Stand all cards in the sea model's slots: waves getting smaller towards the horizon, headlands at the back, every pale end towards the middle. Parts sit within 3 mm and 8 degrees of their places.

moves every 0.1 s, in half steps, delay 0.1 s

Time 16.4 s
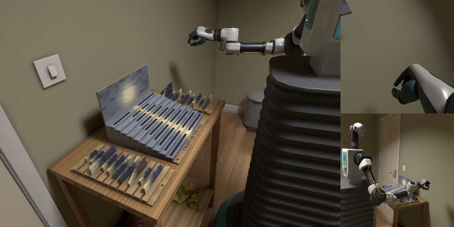C531 R526567552435558548430429491003t515534624i516559625m506544575r490540566l479539560e649564507

R518484519482510497500
R520484520480512496500
R520482520476514496500
R520482518471516494500
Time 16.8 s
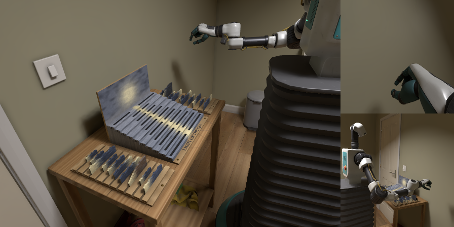C531 R530564557440567544428431506004t515533625i516560625m506544575r490540566l479539560e653555514

R520482518471518494500
R519482514471520492500
R519482512469522492500
R517484507467524493500
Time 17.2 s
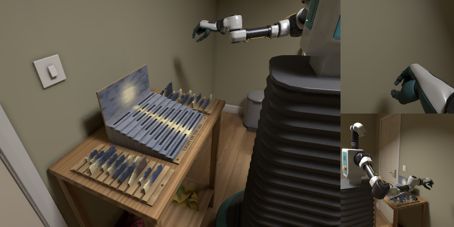C531 R535562560448577536428438529005t515533625i516560625m506544575r490540566l479539560e656541521

R516486503467526493500
R516490497469528490500e491402539
R513492493471530488500
R515496489473534486500
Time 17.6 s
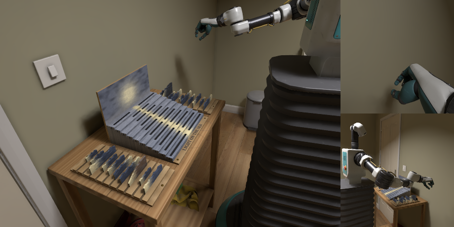C531 R539561560459587527432451555005t515533625i516560625m506544575r490540566l479539560e655522528

R515500485475536486500
R516504479479536486500
R520508476483538485500
R524510474487538485500
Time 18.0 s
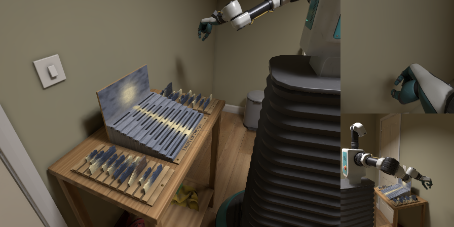C531 R543562556473594522445466576005t515533625i516560625m506544575r490540566l479539560e648503532

R526510472493538485500
R528508472497538484500
R530508471501536486500
R532506471505534486500
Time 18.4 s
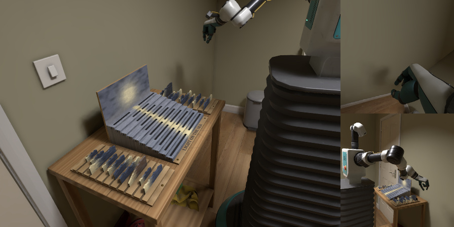C531 R548564552486596523461473588005t515533625i516561625m506544575r490540566l479539560e638490532

R534504473509532485500
R534500475513530487500
R532498475515526489500
R530494477515522489500
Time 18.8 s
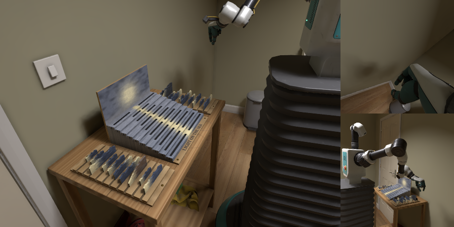C531 R556565547501595532480468593005t515533625i516561625m506544575r490540566l479539560e620476528

R528492480517518491500
R527490482517516493500
R523490482515512493500
R519490484514510495500
